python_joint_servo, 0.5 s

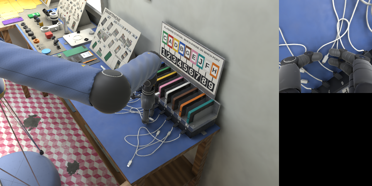R joints 90 62 -111 101 -67 -5 86, 707 -484 13, 3 1 -100, 75 66 3, 16, tips 0 -20 158, 15 18 160, -15 19 160. Torso joints 708. Base. Camera 107 -1206 1001, 45 60 -66, 81 -59 1
arm.servo_j([1.571, 1.079, -1.940, 1.755, -1.173, -0.082, 1.507])
arm.gripper.move(0.016)
arm.move_thumb(0.000, -0.020, 0.158)
arm.move_index(0.015, 0.018, 0.160)
arm.move_middle(-0.015, 0.019, 0.160)
torso.move(0.708)
base.move(0.000, 0.000, 0.000)

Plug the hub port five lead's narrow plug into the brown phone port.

arm.servo_j([1.563, 1.075, -1.933, 1.741, -1.171, -0.083, 1.550])
arm.move_index(0.015, 0.019, 0.160)
